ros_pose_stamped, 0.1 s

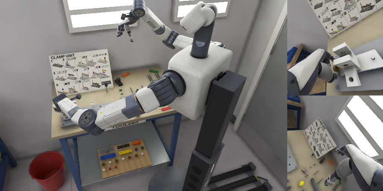R 592 -74 462, 0 0 -100, 100 0 0, 96, tips 15 -12 123, 21 106 124, 4 106 125, -13 107 122, -28 104 102. L 693 379 58, 1 0 -100, -97 26 -1, 18, tips 12 -24 125, 17 -71 125, 7 -43 70, -10 -40 63, -22 -40 56. Base. Camera -319 777 1015, 51 -58 -63, -74 -67 2
right_pose: {position: {x: 0.5915, y: -0.0735, z: 0.4616}, orientation: {x: -0.707, y: -0.707, z: 0.000, w: 0.000}}
right_gripper: {position: 0.0960}
right_thumb: {thumb_x: 0.0149, thumb_y: -0.0120, thumb_z: 0.1231}
right_index: {index_x: 0.0211, index_y: 0.1056, index_z: 0.1242}
right_middle: {middle_x: 0.0039, middle_y: 0.1063, middle_z: 0.1253}
right_ring: {ring_x: -0.0125, ring_y: 0.1067, ring_z: 0.1216}
right_little: {little_x: -0.0281, little_y: 0.1044, little_z: 0.1022}
left_pose: {position: {x: 0.6926, y: 0.3785, z: 0.0578}, orientation: {x: -0.610, y: 0.792, z: -0.003, w: 0.006}}
left_gripper: {position: 0.0181}
left_thumb: {thumb_x: 0.0117, thumb_y: -0.0242, thumb_z: 0.1246}
left_index: {index_x: 0.0175, index_y: -0.0710, index_z: 0.1254}
left_middle: {middle_x: 0.0069, middle_y: -0.0434, middle_z: 0.0702}
left_ring: {ring_x: -0.0098, ring_y: -0.0404, ring_z: 0.0631}
left_little: {little_x: -0.0218, little_y: -0.0396, little_z: 0.0563}
base: {forward: 0.0000, left: 0.0000, turn_left: 0.000}

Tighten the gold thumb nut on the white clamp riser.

right_pose: {position: {x: 0.5919, y: -0.0734, z: 0.4617}, orientation: {x: -0.707, y: -0.707, z: 0.000, w: 0.000}}
left_pose: {position: {x: 0.6928, y: 0.3785, z: 0.0579}, orientation: {x: -0.610, y: 0.793, z: -0.003, w: 0.006}}
left_gripper: {position: 0.0000}
left_thumb: {thumb_x: 0.0148, thumb_y: -0.0361, thumb_z: 0.1220}
left_index: {index_x: 0.0159, index_y: -0.0586, index_z: 0.1228}
left_middle: {middle_x: 0.0069, middle_y: -0.0435, middle_z: 0.0699}
left_ring: {ring_x: -0.0099, ring_y: -0.0405, ring_z: 0.0633}
left_little: {little_x: -0.0215, little_y: -0.0402, little_z: 0.0558}
base: {forward: 0.0000, left: -0.0001, turn_left: 0.000}
